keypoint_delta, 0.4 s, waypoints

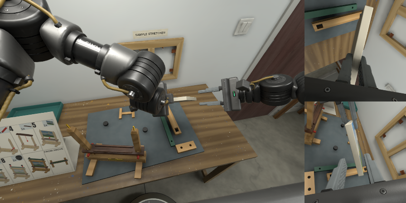R 194 370 348, -81 49 31, -8 -62 78, 36. L 56 397 358, 32 72 61, -8 -62 78, 14. Base. Camera 696, 0 75 66, 100 0 0

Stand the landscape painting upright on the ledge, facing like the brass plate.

R492499514507510497512510515 L500500501512501492487499507 B500500500
